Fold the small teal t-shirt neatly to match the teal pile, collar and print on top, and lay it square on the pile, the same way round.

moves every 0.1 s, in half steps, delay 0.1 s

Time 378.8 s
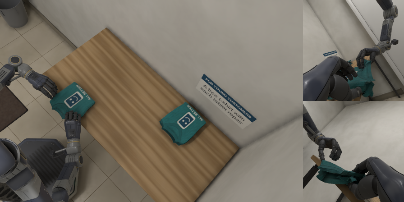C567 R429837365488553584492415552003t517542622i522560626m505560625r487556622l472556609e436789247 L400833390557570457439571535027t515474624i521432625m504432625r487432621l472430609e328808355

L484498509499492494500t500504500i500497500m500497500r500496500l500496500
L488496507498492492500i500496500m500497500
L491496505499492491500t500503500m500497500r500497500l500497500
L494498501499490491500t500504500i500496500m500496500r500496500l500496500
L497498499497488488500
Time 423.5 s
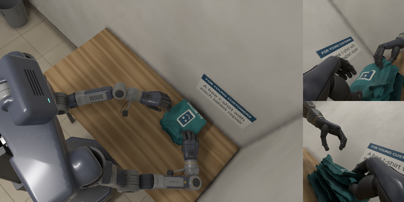C567 R574822340497557582498418557002t517542622i522560626m505560625r487556622l472555609e506799280 L546807367566574488427567512040t515481624i521426625m504426625r487425621l472423609e420806368

hold
Lt503498501i500497500
Lt525487499i501484500m500489502r500496501
Lt547466488i503454490m500462501r499486501l498492499
Lt550446471i505446481m500441491r497452493l494481496
Lt526436457i504455477m501443482r496439480l490464484
Lt495444458i503474480m501459477r496450476l491467482
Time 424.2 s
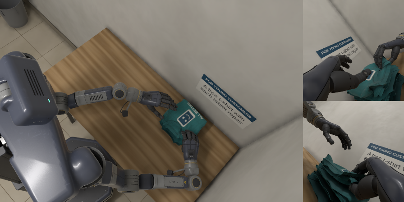C567 R574822340497557582498418557002t517542622i522560626m505560625r487556622l472555609e506799280 L546807367566574488427567512046t572430599i525371610m504369620r485381617l466404605e420806368

Lt487467475i501487489r498476482l494475482
Lt492487490i501493494m500489490r499491491
Lt494496498i501497497l499494494
Lt495498500m500498498
Li500498497m500500499
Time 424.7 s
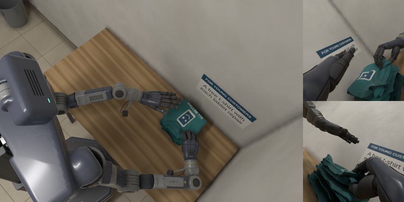C567 R574822340497557582498418557002t517542622i522560626m505560625r487556622l472555609e506799280 L546807367566574488427567512030t557397574i527358599m504346602r482355597l460377586e420806368

Li500498497m500500499l500500499
Lm500500499l500500499
hold
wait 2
Ll500500501
hold
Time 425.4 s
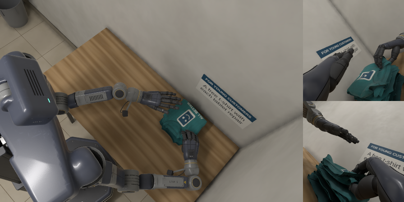C567 R574822340497557582498418557002t517542622i522560626m505560625r487556622l472555609e506799280 L546807367566574488427567512028t555396574i526359600m505347601r482355597l460377584e420806368

hold
hold
Ll500500499
Ll500500499
hold
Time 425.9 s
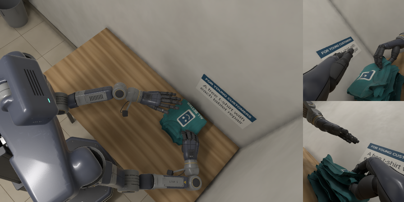C567 R574822340497557582498418557002t517542622i522560626m505560625r487556622l472555609e506799280 L546807367566574488427567512028t555396574i526359600m505347601r482355597l460377585e420806368

hold
hold
Ll500500501
hold
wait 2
Ll500499499
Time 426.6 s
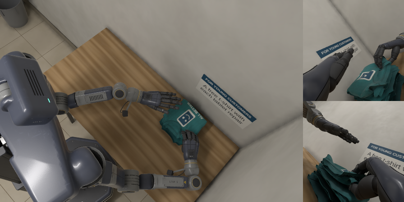C567 R574822340497557582498418557002t517542622i522560626m505560625r487556622l472555609e506799280 L546807367566574488427567512028t555396574i526359600m505347601r482355597l460376585e420806368

hold
Ll500499498
hold
hold
Ll500499499
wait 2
